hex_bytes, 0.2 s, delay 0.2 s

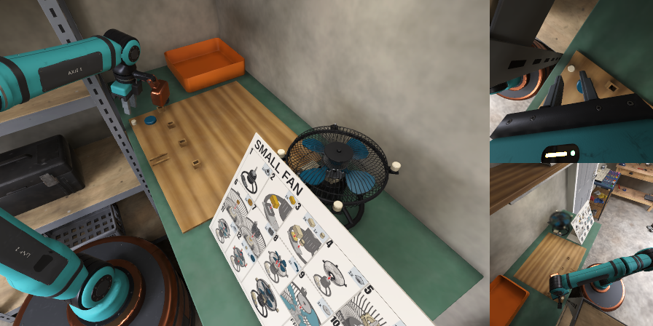R -431 551 775, -25 97 5, 20 0 98, 32. Base. Camera 637, -3 74 67, 100 5 0

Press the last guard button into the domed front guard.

8058007FA7F4804800B61800800800
